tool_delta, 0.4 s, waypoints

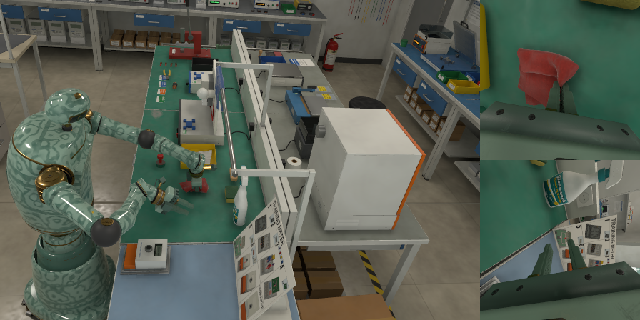R -105 1138 1215, 86 50 10, 50 -87 4, 30. L -90 1274 1513, 4 97 25, 12 24 -96, 4. Base. Camera 2107, 6 58 81, 100 -9 0

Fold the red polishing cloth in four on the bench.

R500500500 L499507502500500500501 B500500500
